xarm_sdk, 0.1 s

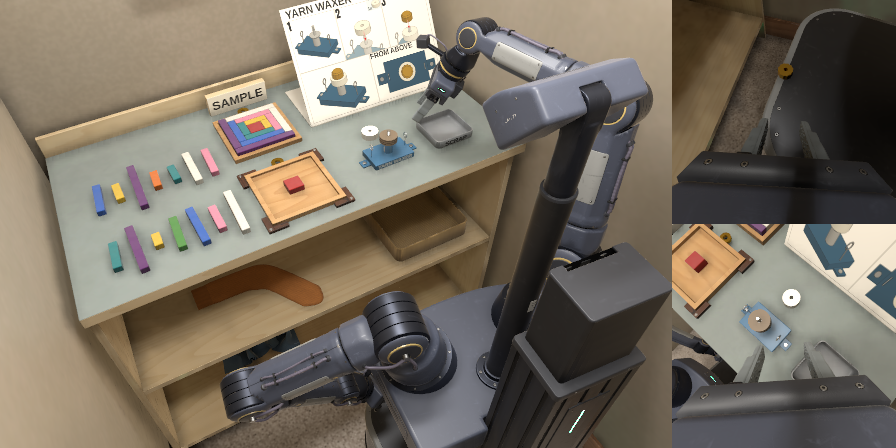R 501 -73 972, 30 37 -88, 78 -62 0, 56. L 188 156 307, 16 -60 -79, -97 -26 0, 45. Camera -449 482 1742, 65 -22 -73, -37 -93 -5
right.set_servo_cartesian([500.8, -73.1, 972.2, 179.8, -28.4, 51.6])
right.set_gripper_position(436)
left.set_servo_cartesian([188.3, 155.5, 307.4, 179.9, -38.1, -75.1])
left.set_gripper_position(349)

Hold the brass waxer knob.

right.set_servo_cartesian([500.7, -73.0, 972.0, 179.8, -28.4, 51.5])
left.set_servo_cartesian([202.8, 108.3, 306.8, 180.1, -38.0, -75.1])
